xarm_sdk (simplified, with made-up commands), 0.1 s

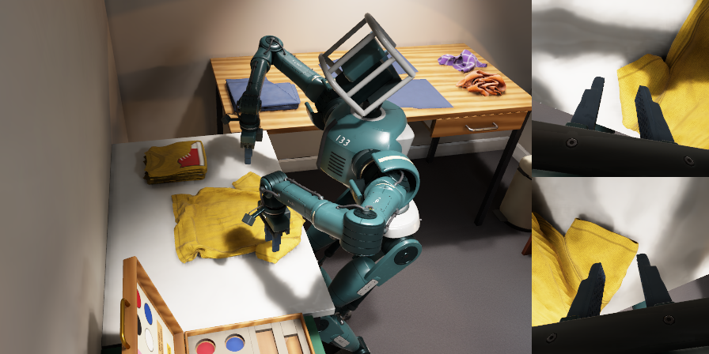R 335 -215 92, 1 1 -100, -31 -95 -1, 36. L 351 200 96, -1 2 -100, 21 -98 -2, 35. Base. Camera 617 1120 1100, -20 -76 -63, -97 22 4
right.set_servo_cartesian([335.4, -215.2, 91.7, -179.2, -0.5, -18.2])
right.set_gripper_position(281)
left.set_servo_cartesian([350.6, 199.5, 96.4, -178.8, 0.4, 12.0])
left.set_gripper_position(274)
base.move(0.0, 0.0, 0.0)

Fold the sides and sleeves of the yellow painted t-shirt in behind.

right.set_servo_cartesian([328.0, -213.5, 77.1, -179.2, -0.5, -11.4])
right.set_gripper_position(246)
left.set_servo_cartesian([343.2, 191.1, 82.1, -178.7, 0.6, 2.7])
base.move(-0.2, 0.0, 0.0)
